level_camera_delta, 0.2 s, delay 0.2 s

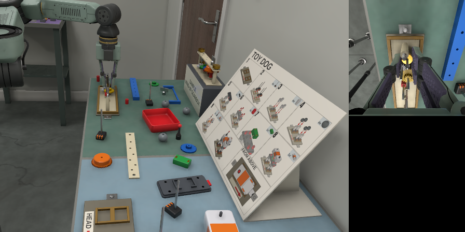R -203 453 1098, 0 100 0, 98 0 18, 18. Base. Camera 497, 5 46 89, 100 -10 0

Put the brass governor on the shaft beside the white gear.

R500501500500500500515 B500500500
